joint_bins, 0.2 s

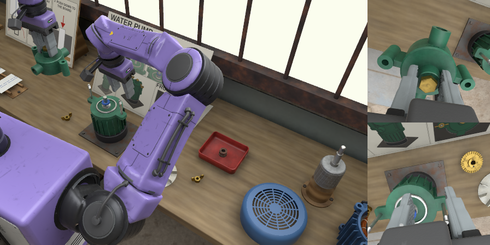R joints 129 14 66 98 92 86 -124, 465 14 188, 17 -1 -99, -12 -99 -1, 44. L joints 153 53 47 110 -18 -111 79, 435 253 270, 0 0 -100, 0 -100 0, 31. Torso joints 676. Base. Camera -149 -490 863, 62 30 -72, 46 -89 2

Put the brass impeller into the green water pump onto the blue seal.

119 148 117 140 125 119 122 120 128 129 128 128 128 128 128 57 128 128 128 128
